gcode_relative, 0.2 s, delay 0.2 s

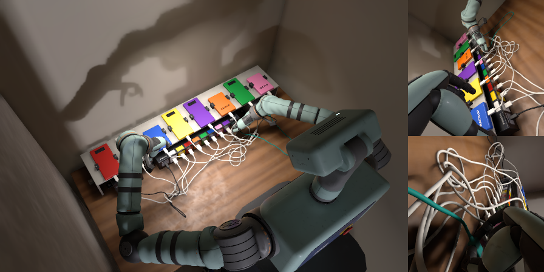R 511 -176 829, 39 6 -92, -3 100 5, 4, tips 15 27 90, 15 50 92, 6 38 52. L 476 226 1042, 8 3 -100, -26 97 0, 51, tips 13 4 104, 13 -82 105, 5 -37 62. Base. Camera -86 446 2074, 44 -32 -84, -56 -83 2

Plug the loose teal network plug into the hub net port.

T1 G91 G1 X0.9 Y0.5 Z-0.2 A0.0 B0.0 C0.0 S0.0
T1 M100 (thumb) 1.1 3.9 -2.0
T1 M100 (index) 1.1 -3.6 -2.2
T1 M100 (middle) 0.0 0.0 1.1
